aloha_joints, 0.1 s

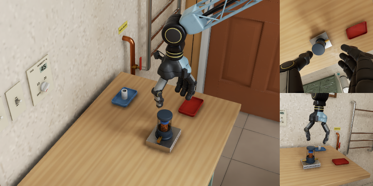R joints -16 31 -23 99 15 53 128, 733 -14 197, 0 0 -100, -78 -62 0, 87, tips 0 -56 176, 30 54 178, 0 54 178, -30 54 178. Torso joints 533. Camera 797 1126 1083, 4 -79 -61, -100 -5 0
[-0.275, 0.548, -0.401, 1.722, 0.260, 0.925, 2.236, 0.57, 0.000, -0.056, 0.176, 0.030, 0.054, 0.178, 0.000, 0.054, 0.178, -0.030, 0.054, 0.178, 0.533]

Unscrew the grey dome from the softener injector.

[-0.351, 0.603, -0.489, 1.686, 0.340, 0.938, 2.600, 0.57, 0.000, -0.056, 0.176, 0.030, 0.054, 0.178, 0.000, 0.054, 0.178, -0.030, 0.054, 0.178, 0.533]
